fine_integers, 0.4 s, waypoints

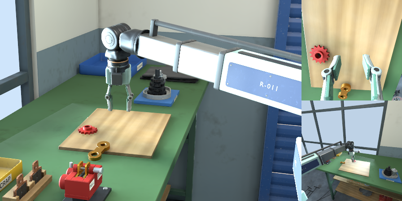R 670 -317 918, 1 -15 -99, -99 -15 1, 46. Base. Camera 283 982 1350, 21 -93 -29, -97 -22 2
66951,-31666,91769,22986,-19750,1563,4592,0,0,0

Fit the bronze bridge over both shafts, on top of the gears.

68115,-13555,89273,19574,-23106,2311,4594,-21,-3,0
